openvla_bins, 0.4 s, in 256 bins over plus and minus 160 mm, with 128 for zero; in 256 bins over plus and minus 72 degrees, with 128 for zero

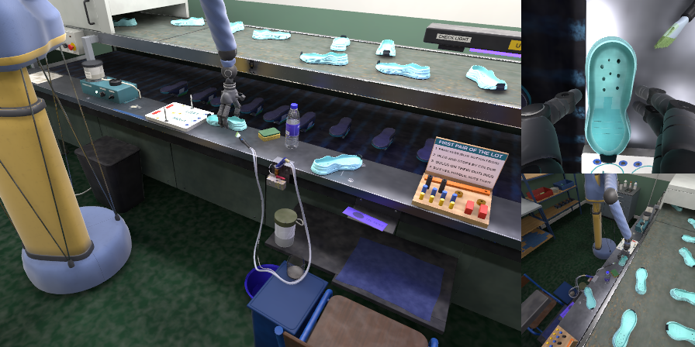R -158 -278 1839, -2 83 55, -50 47 -73, 90, tips 0 -57 177, 15 55 178, -15 55 178. Base. Camera 1562, 1 -83 -55

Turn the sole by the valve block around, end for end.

128 128 128 128 128 128 104 128 140 121 128 117 122 128 117 122 128 128 128
